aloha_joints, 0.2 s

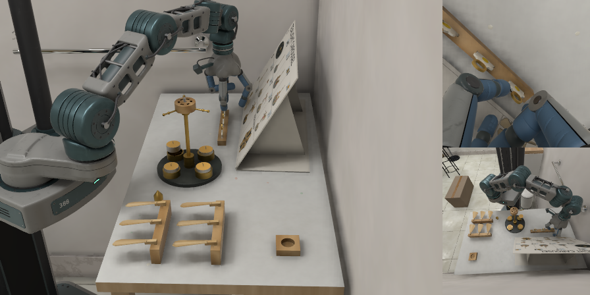R joints -19 -67 55 51 0 75 -32, 248 574 58, 0 0 -100, -48 88 0, 29, tips 0 -24 158, -23 0 99, 0 24 158, -51 0 158. Torso joints 577. Base. Camera 1058 -693 803, -47 72 -52, 85 53 -3
[-0.339, -1.171, 0.953, 0.889, -0.002, 1.304, -0.558, 0.18, 0.000, -0.024, 0.158, -0.023, 0.000, 0.099, 0.000, 0.024, 0.158, -0.051, 0.000, 0.158, 0.577, 0.000, 0.000, 0.000]

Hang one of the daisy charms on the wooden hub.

[-0.328, -1.185, 0.968, 0.885, -0.003, 1.292, -0.555, 0.18, 0.000, -0.024, 0.158, -0.023, 0.000, 0.098, 0.000, 0.024, 0.158, -0.052, 0.000, 0.158, 0.578, 0.000, 0.000, 0.000]
